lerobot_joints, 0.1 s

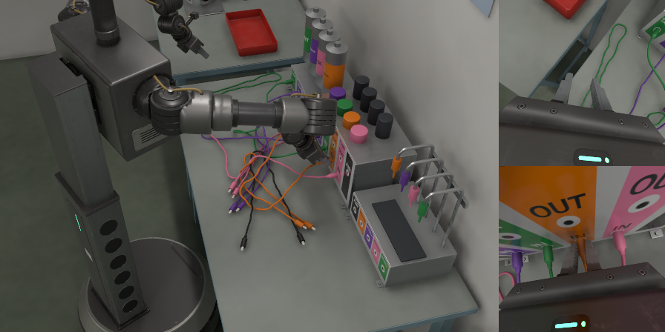R joints 86 38 -123 104 -55 -50 -3, 574 -350 58, 56 -26 -79, -42 -91 0, 15. L joints 92 49 -109 125 -62 -43 -22, 535 300 159, 58 0 -82, 0 -100 0, 34. Torso joints 786. Base. Camera -487 -1296 1420, 44 56 -70, 79 -62 -1
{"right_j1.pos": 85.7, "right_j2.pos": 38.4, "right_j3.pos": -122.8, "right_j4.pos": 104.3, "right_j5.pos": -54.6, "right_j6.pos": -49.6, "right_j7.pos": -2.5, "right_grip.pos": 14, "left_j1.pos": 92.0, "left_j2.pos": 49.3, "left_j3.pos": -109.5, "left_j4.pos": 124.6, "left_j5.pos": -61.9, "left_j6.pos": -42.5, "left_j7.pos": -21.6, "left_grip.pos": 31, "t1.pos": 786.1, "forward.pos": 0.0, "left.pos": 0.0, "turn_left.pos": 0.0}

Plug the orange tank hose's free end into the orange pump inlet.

{"right_j1.pos": 85.7, "right_j2.pos": 38.3, "right_j3.pos": -122.7, "right_j4.pos": 104.6, "right_j5.pos": -55.0, "right_j6.pos": -49.8, "right_j7.pos": -2.0, "right_grip.pos": 27, "left_j1.pos": 92.0, "left_j2.pos": 49.4, "left_j3.pos": -109.5, "left_j4.pos": 124.6, "left_j5.pos": -61.9, "left_j6.pos": -42.5, "left_j7.pos": -21.7, "left_grip.pos": 31, "t1.pos": 786.1, "forward.pos": -0.1, "left.pos": 0.0, "turn_left.pos": 0.0}
